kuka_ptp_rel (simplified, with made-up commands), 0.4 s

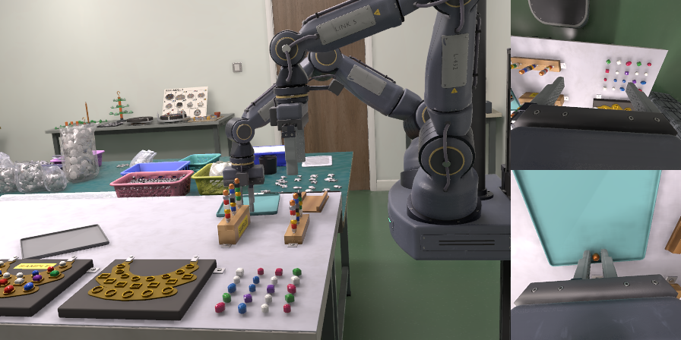R joints -15 60 2 71 -25 58 -65, 568 -49 873, 0 0 -100, -99 -12 0, 18. L joints -6 0 -14 105 -21 73 -2, 363 330 1079, 0 0 -100, 0 100 0, 110. Torso joints 525. Base. Camera 208 1390 1297, 22 -95 -21, -98 -20 -8

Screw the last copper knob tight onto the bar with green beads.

R: PTP_REL {A1 -0.08, A2 -0.39, A3 0.08, A4 -0.09, A5 0.09, A6 0.49, A7 -0.09}
R: GRIP(0.0)
